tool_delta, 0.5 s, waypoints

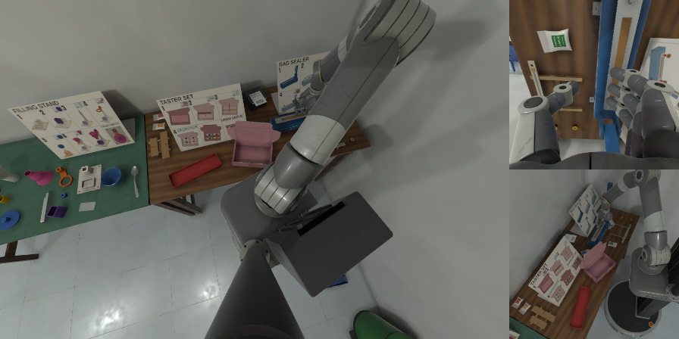R 281 779 626, 0 100 -1, -27 1 96, 49, tips 0 -38 175, 30 35 178, 0 34 178, -30 34 178. Camera 913, 0 93 36, 100 0 0

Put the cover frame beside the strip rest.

R538548518500500500502t500499501i500502500m500502500r500501500
